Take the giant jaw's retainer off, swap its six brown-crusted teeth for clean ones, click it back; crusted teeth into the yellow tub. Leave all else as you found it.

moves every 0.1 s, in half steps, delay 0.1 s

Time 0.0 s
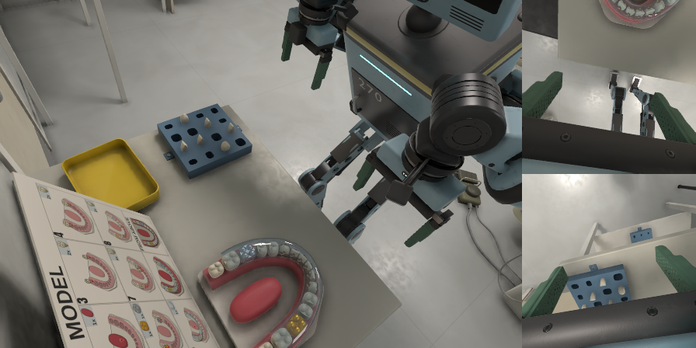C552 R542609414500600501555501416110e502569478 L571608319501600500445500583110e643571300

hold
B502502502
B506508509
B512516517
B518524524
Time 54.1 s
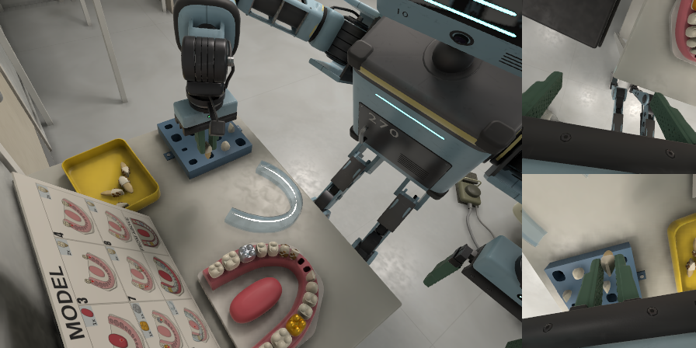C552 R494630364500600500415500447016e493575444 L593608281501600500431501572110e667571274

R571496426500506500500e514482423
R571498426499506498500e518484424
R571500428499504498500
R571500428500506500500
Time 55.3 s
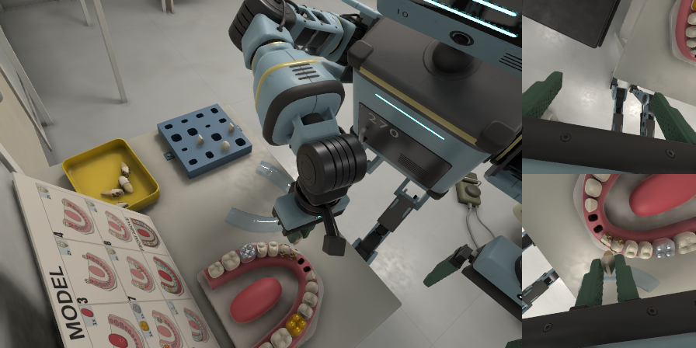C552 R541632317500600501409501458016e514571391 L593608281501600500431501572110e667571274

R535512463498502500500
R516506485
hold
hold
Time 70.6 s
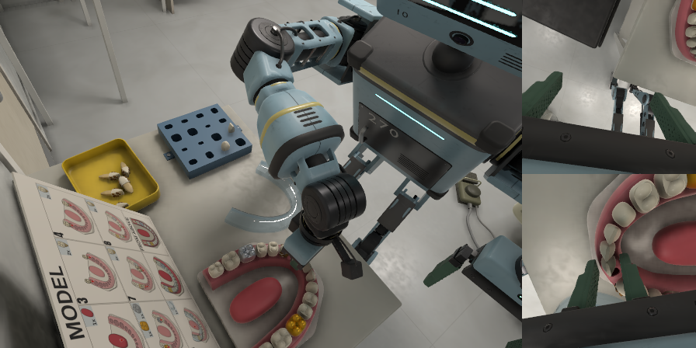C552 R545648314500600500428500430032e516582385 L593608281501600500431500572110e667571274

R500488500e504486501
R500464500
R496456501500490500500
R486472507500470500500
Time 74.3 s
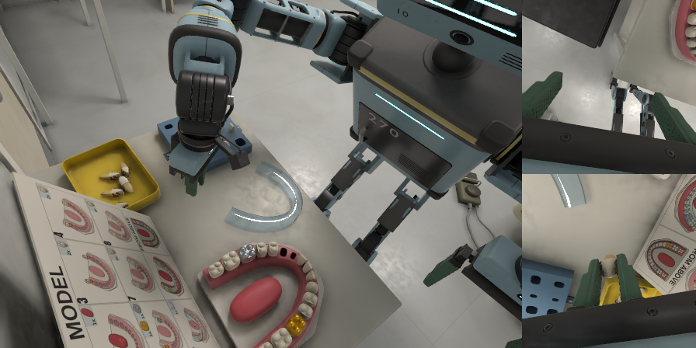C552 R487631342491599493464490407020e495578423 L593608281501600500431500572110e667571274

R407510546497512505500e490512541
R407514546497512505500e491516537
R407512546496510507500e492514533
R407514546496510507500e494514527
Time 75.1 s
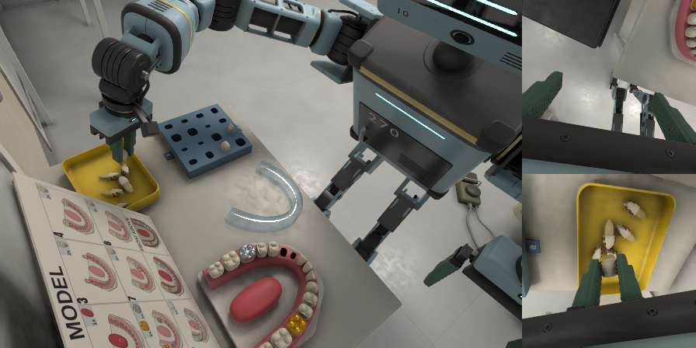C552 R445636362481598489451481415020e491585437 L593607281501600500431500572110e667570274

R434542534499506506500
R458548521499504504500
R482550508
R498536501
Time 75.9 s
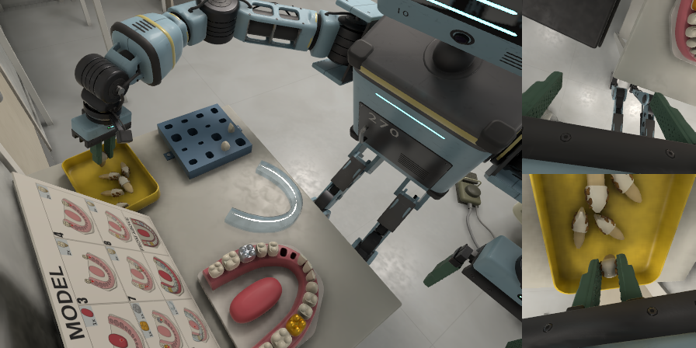C552 R430650369477597488448478418020e490593437 L593608281501600500431500572110e667570274

R500500500500500500512
hold
hold
hold
R500486500
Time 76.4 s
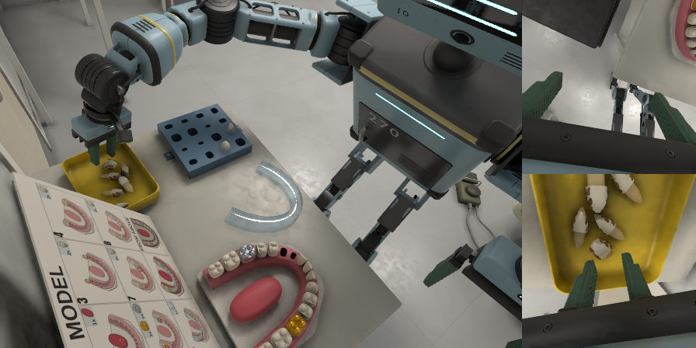C552 R430650369477597488448478418032e490593437 L593608281501600500431500572110e667570274

R500462500
R513448505500502500500
R537450517500506498500
R561458529503510495500e506468553
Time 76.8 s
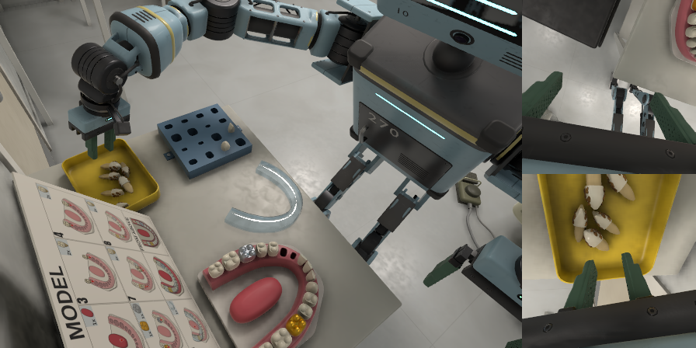C552 R431643369477597488447478418032e490590438 L593608281501600500431500572110e667570274

R578470537504512493500e506472559
R589480542504512491500
R593488543502514490500
R593494543502514490500
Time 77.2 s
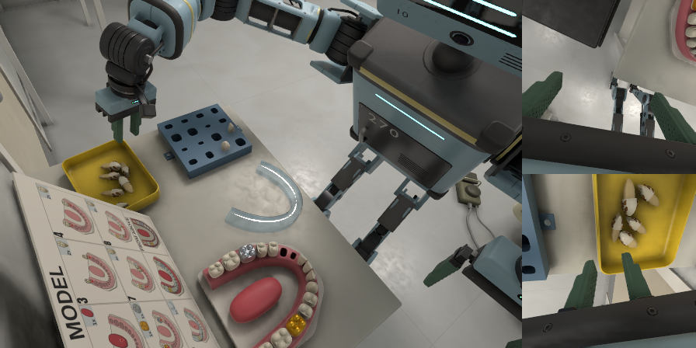C552 R448636377481598493440482422032e491584452 L593608281501600500431500572110e667571274

R594496545505514489500
R594498545505516489500e513496550
R595502543503516488500
R595506543503516488500
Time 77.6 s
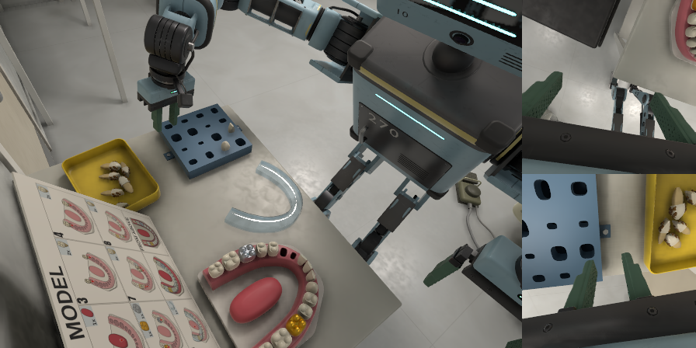C552 R468636387487599497431488429032e494584464 L593608281501600500431500572110e667571274

R593508543503514488500
R595512543501514488500
R595518541501514488500
R583526538502512490500
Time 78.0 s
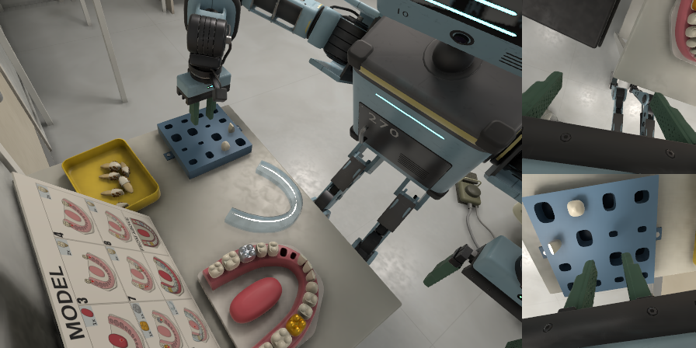C552 R488637397494600499423494437032e496587475 L593608281501600500431500572110e667570274

R567536530502510492500e511512529
R547542519501506494500
R520542509
R503538503
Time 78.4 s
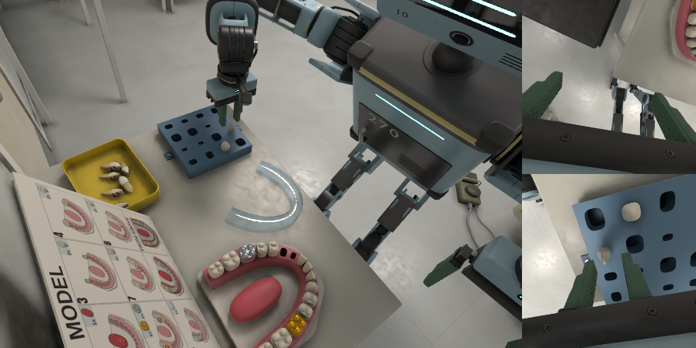C552 R503645403499600500418499443032e499590481 L593608281501600500431500572110e667571274

R500528500
R500518500
hold
hold
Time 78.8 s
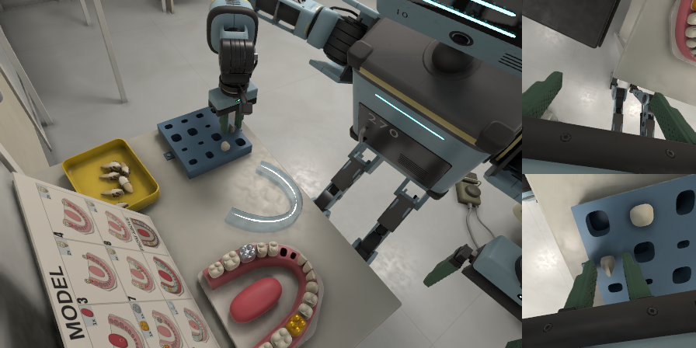C552 R503651404500600500418500443032e499592481 L593608281501600500431500572110e667571274

hold
R500500502
R499502504500502500500
hold
hold
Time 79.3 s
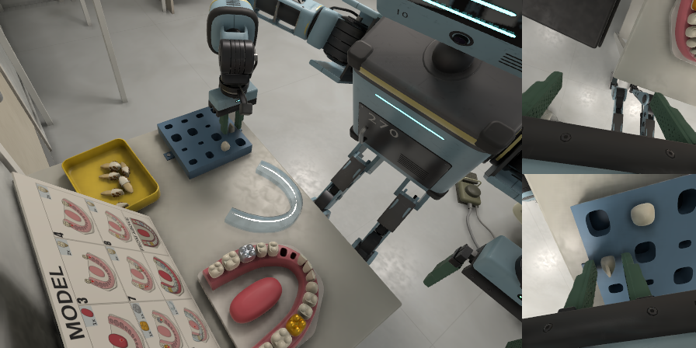C552 R503651404500600500418500443032e499593481 L593608281501600500431500572110e667571274

hold
R500500500500500500468
hold
hold
hold
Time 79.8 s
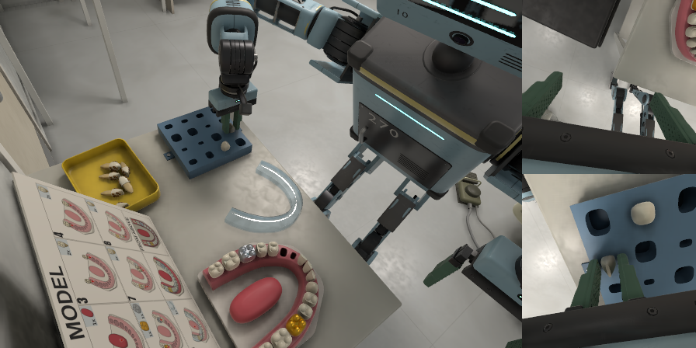C552 R503651404500600500418500443017e499593481 L593608281501600500431500572110e667571274

hold
hold
R500492500
R500478500
R500458500
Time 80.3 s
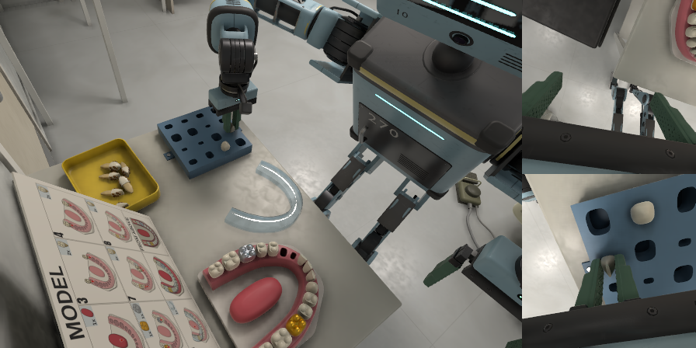C552 R503650404500600500418500443016e499593481 L593608281501600500431500572110e667571274

R500440500
R506432485500498500500
R516436459500492500500e486458456
R526448432500488498500e480446429
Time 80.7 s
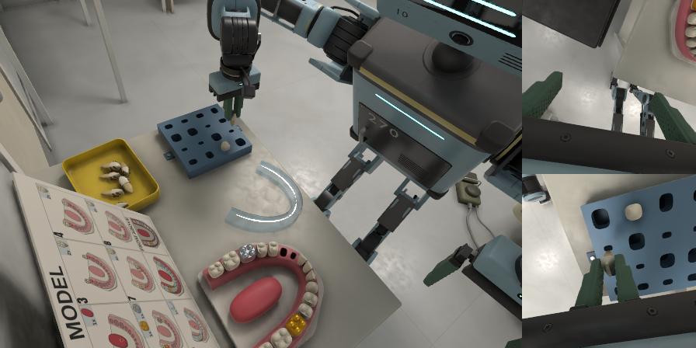C552 R504637402499600500418499442016e499589480 L593608281501600500431501572110e667571274

R535466414500488498500e478446410
R539480406498486500500
R541486405498484500500
R542492403498484500500
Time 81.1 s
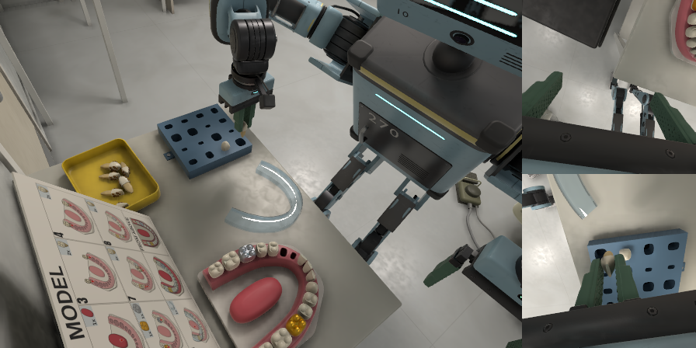C552 R512630383500600500425500434016e494578461 L593608281501600500431501572110e667570274

R540494403500484500500e501472393
R540496403500484500500e509476395
R542498403498482500500e514484397
R542502403498482500500e518492399
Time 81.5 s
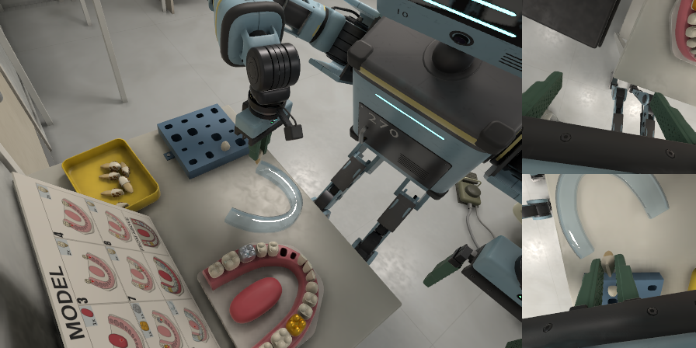C552 R521629362500600501433500425016e494572437 L593608281501600500431501572110e667571274

R539504404498484500500e524496401
R539504404498484500500
R539506404498484500500
R539508404500484500500
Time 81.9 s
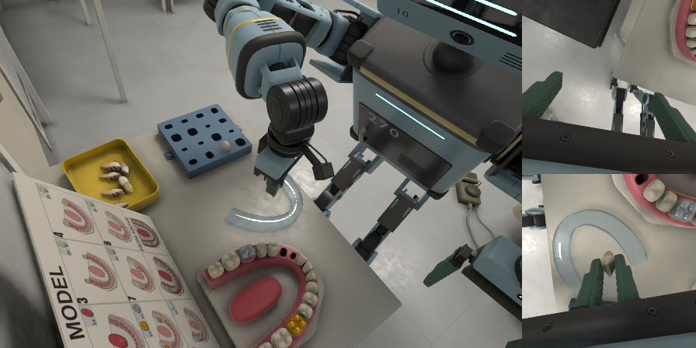C552 R530629341500600500444500417016e500571415 L593608281501600500431501572110e667570274

R542510403500486502500
R538512410498488501500
R530516427498490500500
R517514453
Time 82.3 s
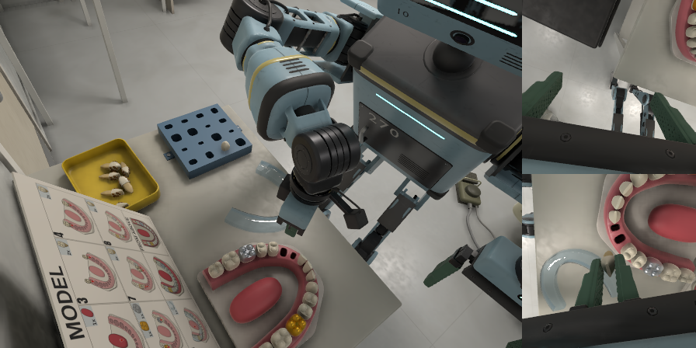C552 R539632320500600500452500412016e510575395 L593608281501600500431501572110e667570274

R507506481
R499502496
Re501492504
hold
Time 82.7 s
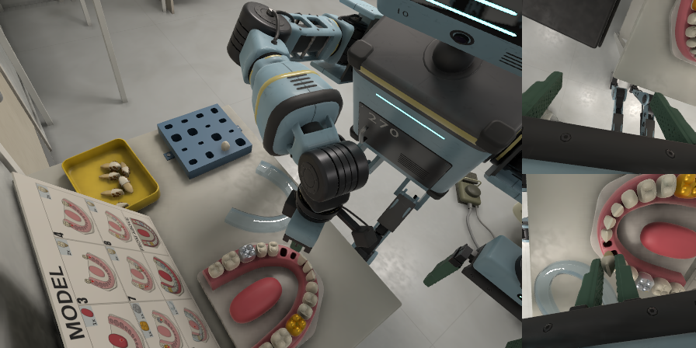C552 R540633316500600500454500411016e514577389 L593608281501600500431501572110e667570274

hold
hold
R502524500500498500500
R504548501
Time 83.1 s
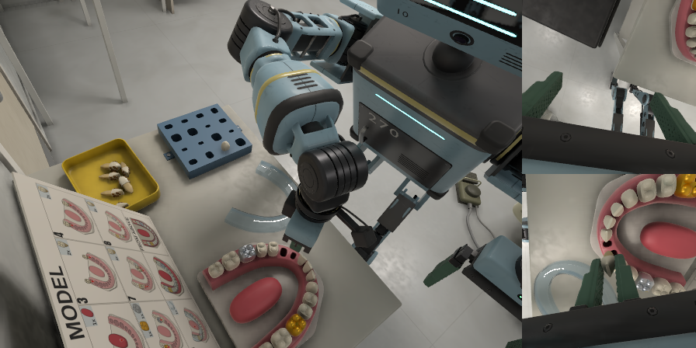C552 R540634316500600500454500411016e514576389 L593608281501600500431500572110e667571274

R502550500
R500538500
R502528500
R500524500
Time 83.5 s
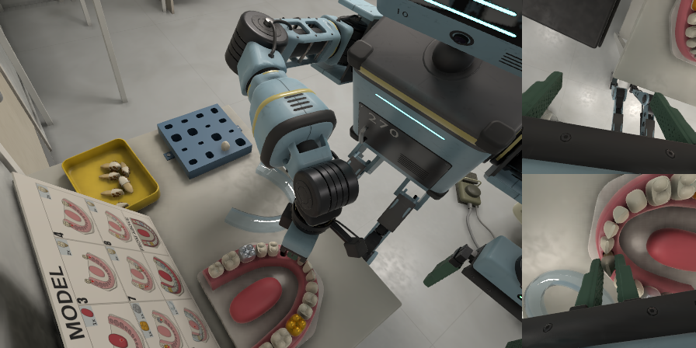C552 R541644316500600500454500411016e513580388 L593608281501600500431500572110e667571274

R500520500
R502518500
hold
hold
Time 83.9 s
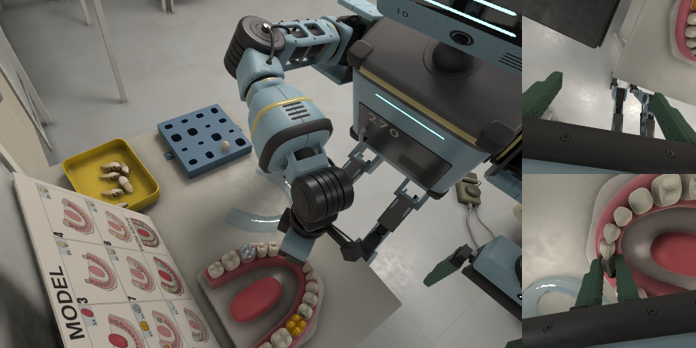C552 R541648316500600500454500411016e512583388 L593608281501600500431500572110e667571274

R500500498
hold
R500500498500500500516
hold
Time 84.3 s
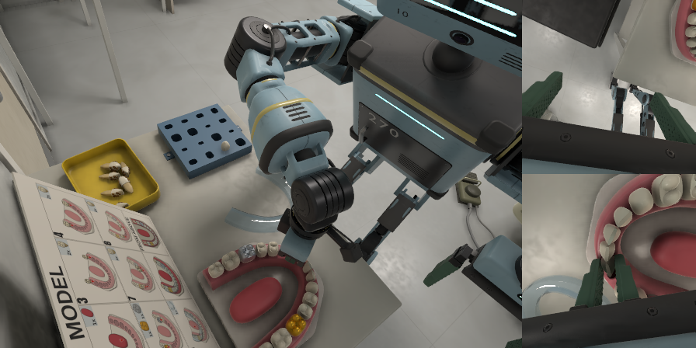C552 R541648316500600500454500411019e512583388 L593608281501600500431500572110e667571274

R500500500
hold
R500496502
R500474500
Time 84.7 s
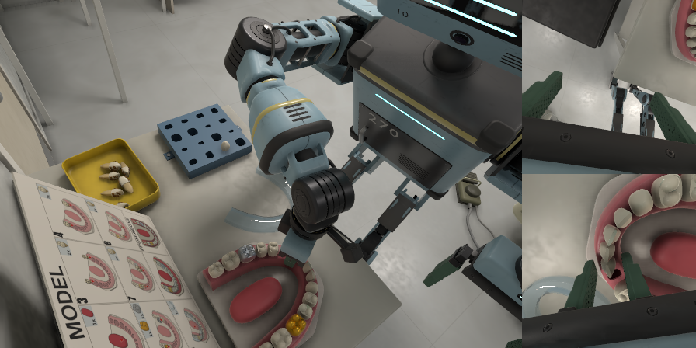C552 R541648316500600500454500411032e513583387 L593608281501600500431500572110e667571274

R497452503500502500500
R486448525500506500500
R471456551500510500500
R459468570500512500500
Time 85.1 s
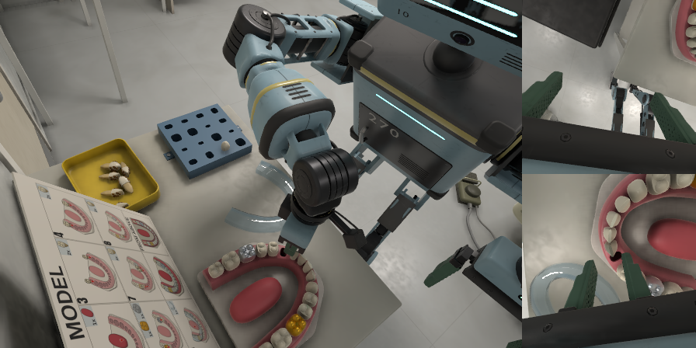C552 R539639320500600500452500413032e511579391 L593608281501600500431500572110e667571274

R453480583500514500500e456474582
R450490589500516500500
R451494587500518500500
R450498589502518500500
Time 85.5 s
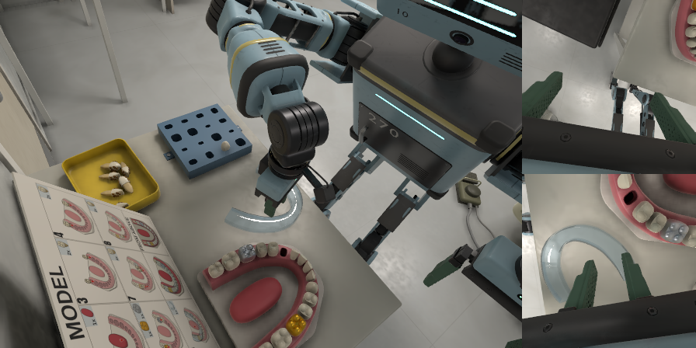C552 R528635338500600499442499419032e502574408 L593608281501600500431500572110e667571274

R450502591502518500500
R450504589502520500500e475504595
R450506589500520500500e483504597
R450510589500518500500
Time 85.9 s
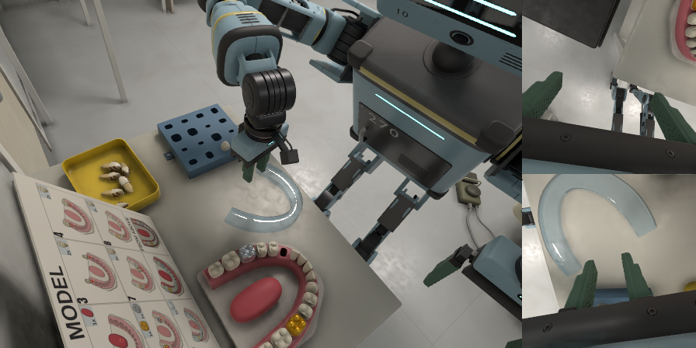C552 R517635358499600499431499428032e495575429 L593608281501600500431500572110e667571274

R450512589502518499500
R452518587502516499500
R453524583502516500500e502524593
R461534571502514500500
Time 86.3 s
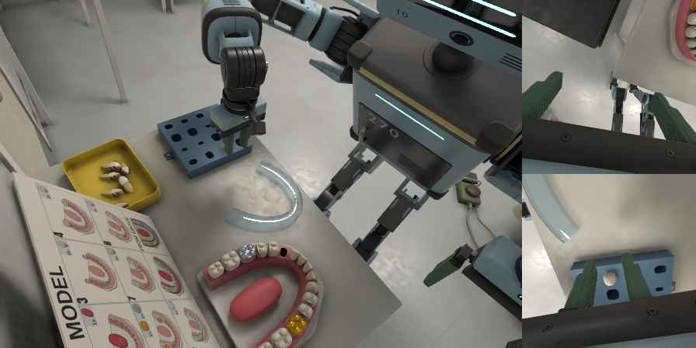C552 R506639377500600500422500438032e492579451 L593608281501600500431500572110e667571274

R471540555500510500500
R485544529
R494542509
R498532500
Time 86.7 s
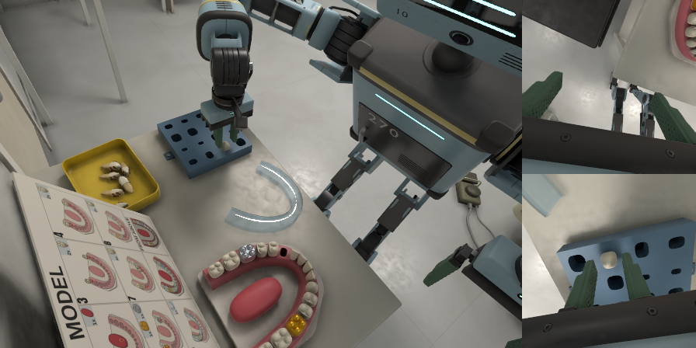C552 R501647387500600499418500443032e493585464 L593608281501600500431500572110e667571274

R500522500
hold
R502504500
hold
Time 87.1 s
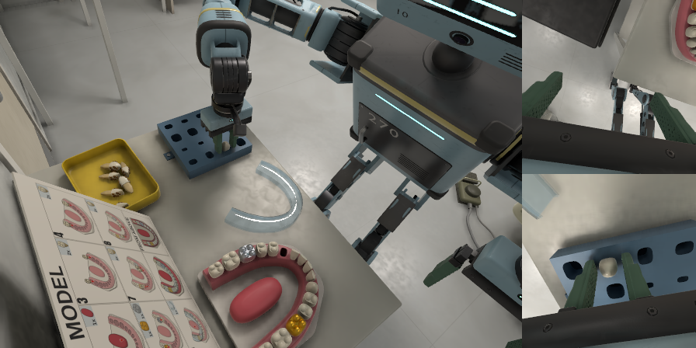C552 R501651387500600500418500443032e493587464 L593608281501600500431500572110e667571274

hold
R500500500500500500468
hold
hold
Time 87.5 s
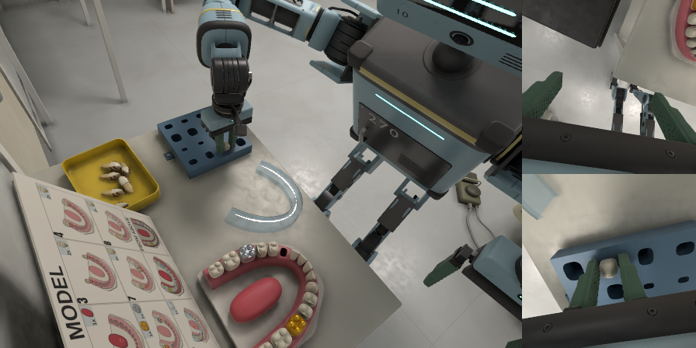C552 R501651387500600500418500443021e493587464 L593608281501600500431500572110e667571274

hold
R498498500
R498486500
R500468498
R500448500e506476501
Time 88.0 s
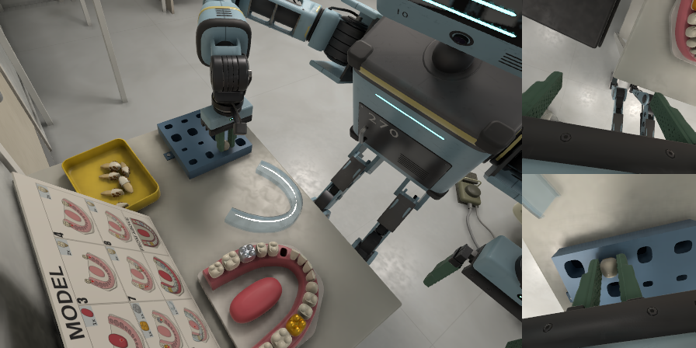C552 R501649387500600500418500443020e493587464 L593608281501600500431500572110e667571274

R501432496
R510430476502492500500
R523440454502484500500
R535456432500478500500
